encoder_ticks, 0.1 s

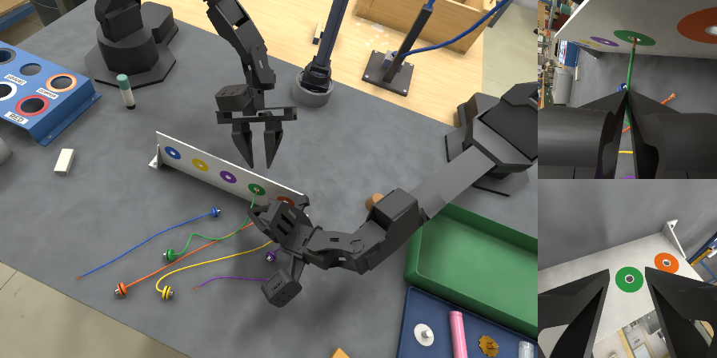R joints 70 13 117 -71 33 136, 314 -71 73, 66 32 -68, 0 91 42, 32. L joints 41 53 55 63 66 11, 417 -55 57, -33 -78 -53, -9 58 -81, 0. Camera 667 -38 565, -55 -1 -84, -23 96 14
2850,2199,3381,1242,2426,3599,32,2512,2653,2677,2760,2795,2169,0

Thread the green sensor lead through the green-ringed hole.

2850,2199,3381,1242,2426,3599,32,2513,2650,2685,2761,2792,2166,0
